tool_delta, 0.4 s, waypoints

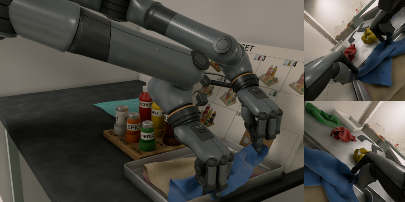R 120 353 598, 3 100 -5, 61 -6 -79, 0, tips 16 33 125, 24 53 126, 6 44 73, -13 40 66. L 247 320 737, 10 99 -12, -40 15 90, 0, tips 13 -41 124, 24 -50 125, 6 -45 64, -14 -43 56. Base. Camera 390, 0 28 96, 100 -1 0

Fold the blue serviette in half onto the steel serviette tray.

R500500496500500500500t501507498i500495498m500500500r500500501 L500500500500500500501t506482494i499516492m500500500r500501501 B500500500
